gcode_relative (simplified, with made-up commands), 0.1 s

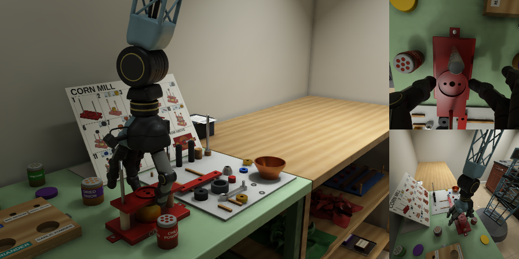R 697 -82 79, 1 1 -100, 93 -37 1, 59, tips 0 -46 176, 30 96 175, 0 37 178, -30 95 176. Camera 320 546 431, 37 -89 -28, -92 -38 -1

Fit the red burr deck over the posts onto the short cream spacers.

G91 G1 X0.0 Y0.0 Z0.0 A0.0 B0.0 C0.0 S74.8
M100 (thumb) 0.0 -3.3 0.0
M100 (index) 0.0 10.2 -6.1
M100 (middle) 0.0 6.3 -0.1
M100 (ring) 0.0 11.3 -7.2
